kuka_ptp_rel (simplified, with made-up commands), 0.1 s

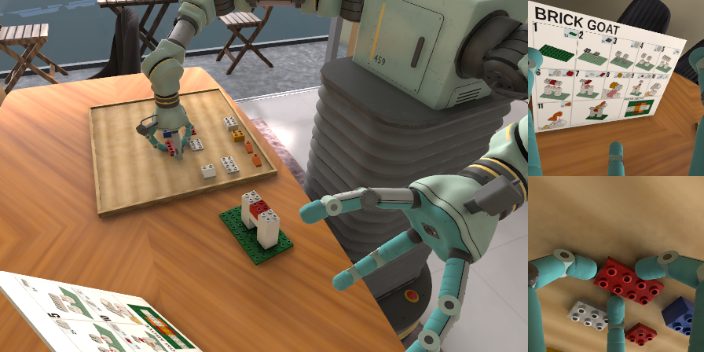R joints 89 40 -114 84 -109 77 -66, 546 -279 750, 0 0 -100, -4 -100 0, 41, tips 0 -29 133, 25 14 133, -25 15 132. L joints -37 97 38 130 -161 54 23, 539 398 1049, 92 -2 -39, 30 -57 76, 142, tips 0 82 147, 71 -41 147, -71 -41 147. Torso joints 288. Base. Camera 718 524 1345, -38 -66 -65, -88 47 4

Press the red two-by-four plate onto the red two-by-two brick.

R: GRIP(32.4)
R: SET_index({index_x -0.4, index_y -1.2, index_z 0.0})
